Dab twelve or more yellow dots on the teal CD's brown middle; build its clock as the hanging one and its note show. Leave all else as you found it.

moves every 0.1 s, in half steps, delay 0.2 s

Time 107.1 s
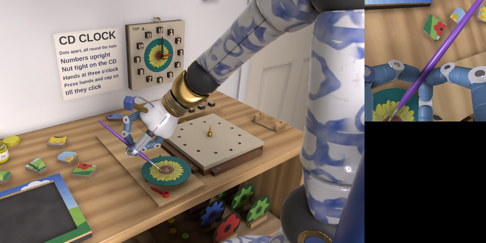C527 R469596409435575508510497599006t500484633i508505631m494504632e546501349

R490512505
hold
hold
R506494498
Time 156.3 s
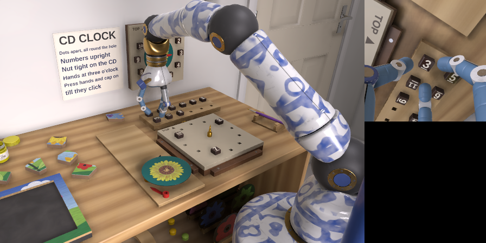C527 R481605477501600500441501581036t500474647i523513647m477513647e523529409

R498518506500502500500
R498524506
R498522504500502500500
R500522500
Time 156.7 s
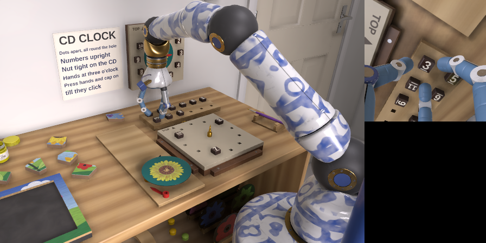C527 R481607478500600500441501581036t500474647i522513647m478513647e523529409

R500518500
R500510500
hold
hold
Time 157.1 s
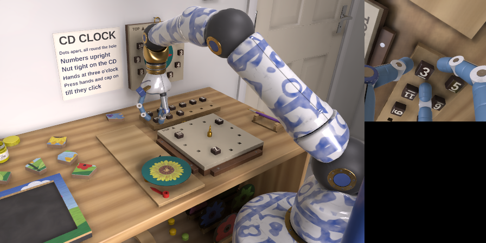C527 R480611478500600499442501582035t500474647i522513647m478513647e522531410

Rt500506500i496497500m504497500
hold
Rt500506500i496497500m505497500
Rt500505500i495497500m505497500
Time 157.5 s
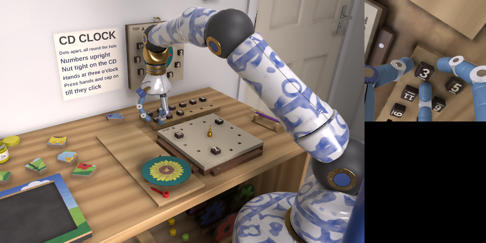C527 R480611478500600500442501582034t500475647i521513647m478513647e522531410

Rt500502499i499499499m501499499
Rt500505498i495497498m505497498
Ri494497497m506497497
hold
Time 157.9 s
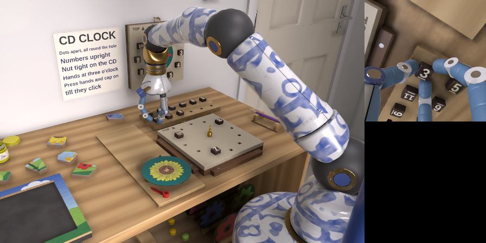C527 R480611478500600500442501581022t500482647i517510647m483510647e522531410

hold
hold
R500490500
R500472500m505499498
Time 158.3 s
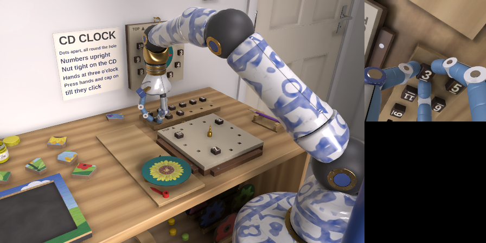C527 R480611478500600500442501581019t500484646i516508646m484508646e522531410

R512450499500510500500
R530434494500528500500i494499498
R555436486500546500500
R572460481500560500500
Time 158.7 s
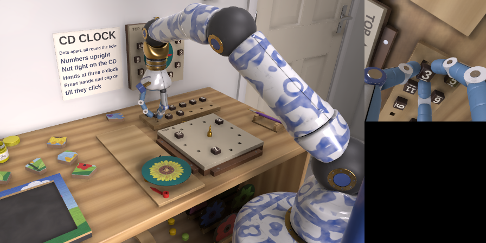C527 R481606478500600500444500583019t500484646i516508646m484508646e523529410

R584480480498568500500
R588492480498570500500m506499498e531462462
R590496478498570498500
R588496476500572498500
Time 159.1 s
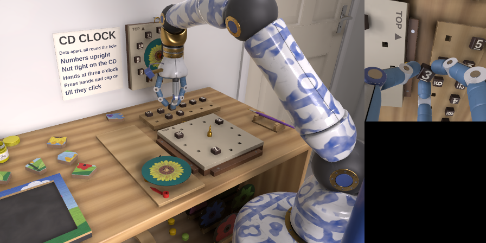C527 R495597475499600500481500598019t500485646i516508646m484508646e531520403

R588496478500572498500
R588496478498572500500i494499498m506499498
R590496478498572500500
R590496478498570498500
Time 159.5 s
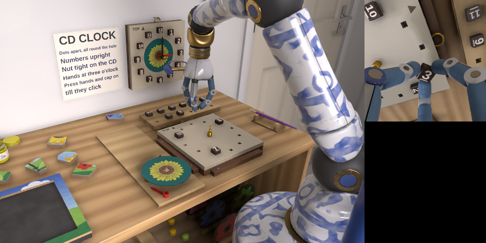C527 R513596470499600500532500595019t500485646i516508646m484508646e538512395

R586500480498562498500e536482476
R580506482500544498500e533486480
R559516486500526498500
R531526492
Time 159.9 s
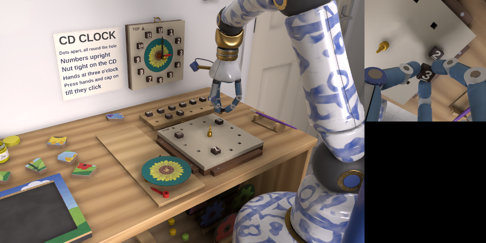C527 R532596466499600500573501568019t500485646i516509646m484509646e548507390

R508526499t500501500
R500516500
hold
hold
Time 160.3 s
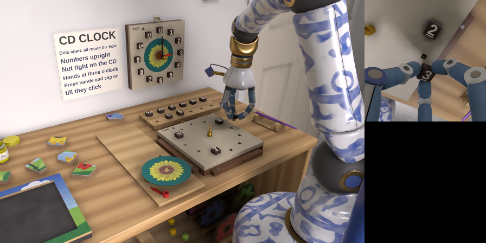C527 R540600464499600500581501559019t500485646i516509646m484509646e550506389

hold
R500500500500500498500
R498504500502500496500
R496508498504498494500
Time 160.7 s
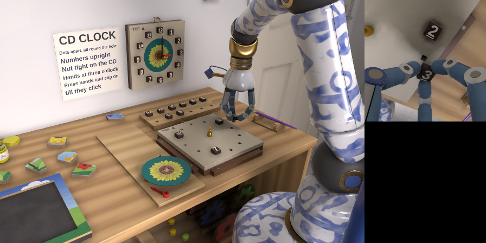C527 R540601464500600500580500559019t500485646i516509646m484509646e549507389

R496510498505498492500
R496508498505498492500m507499497
R496508498507498492500i493499497
R496508498507498492500m507500498
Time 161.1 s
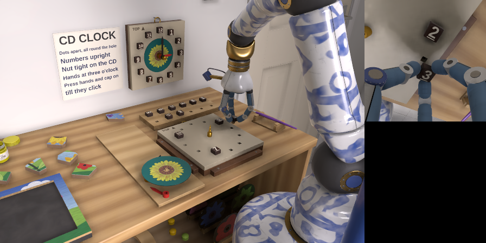C527 R539602464503600502580496560019t500485646i516509646m484509646e548507388

R496510498505500492500i494499498m506500498
R498510500504500494500t500500499
R500510500
R500510500
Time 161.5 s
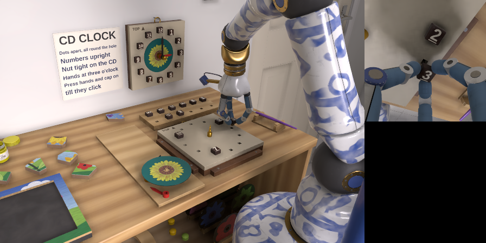C527 R538604463509599506579489560019t500485646i516509646m484509646e545508386

R500512500t500502499i495498498m505497498
R500510500
R500510500
R500510500m505499498
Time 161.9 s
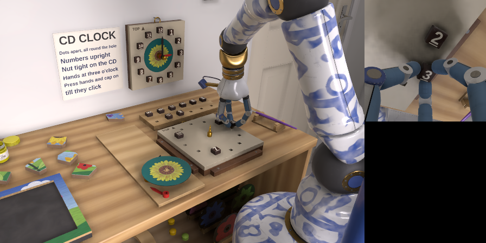C527 R538606463510599507579488560019t500485645i516509646m484509646e544508386

R500512500
R500508500
R502498500
Rt500499501i494498498
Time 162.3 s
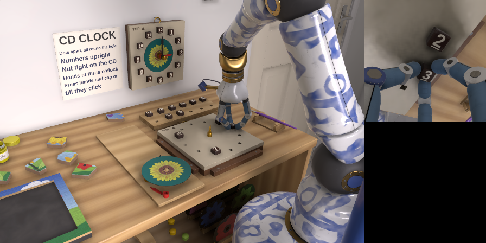C527 R538608463510599507579488561018t500486644i516509646m484508646e543509387

hold
Rt500501500m506499498
hold
Rm506500498
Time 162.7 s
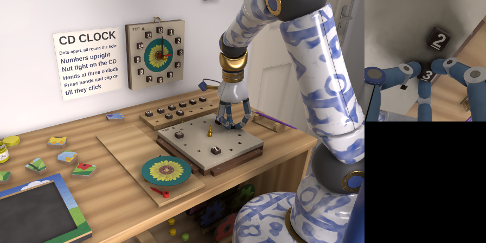C527 R538608463510599507579488560018t500485645i516508646m484508646e543509387

hold
Ri497499499m503500499
Rt500499500i499500500m500499500
Ri501500500m499500500
